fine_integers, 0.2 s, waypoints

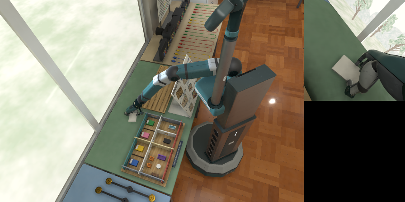R 333 641 785, -1 0 -100, 42 91 0, 35, tips 15 12 111, 15 81 112, 6 44 65. Base. Camera -579 659 2203, 56 -12 -82, -38 -91 -12
33343,64122,78533,-6770,-30597,15,3515,1497,1218,11134,1513,8084,11219,628,4382,6468,0,0,0

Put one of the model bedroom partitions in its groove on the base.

33350,64147,78757,-6816,-30620,5,2001,1511,1894,11065,1607,7585,11118,628,4482,6316,0,0,0
